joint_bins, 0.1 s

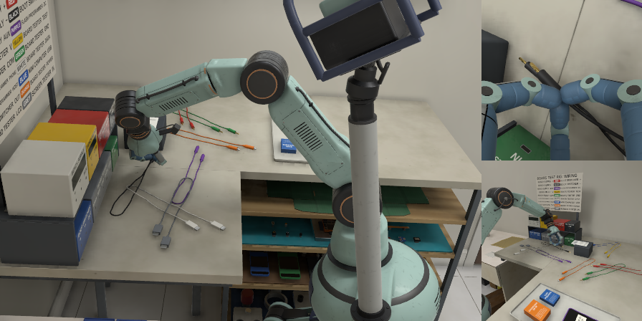R joints -8 25 81 -37 70 -70, 547 -60 899, 3 -54 -84, -5 84 -54, 2, tips 0 -9 129, 9 2 132, -8 2 132. Torso joints 114. Base. Camera -55 1137 1683, 24 -83 -51, -95 -31 6

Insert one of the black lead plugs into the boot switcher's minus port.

128 128 128 128 128 128 0 128 128 128 128 128 128 129 128 127 128 128 128 128
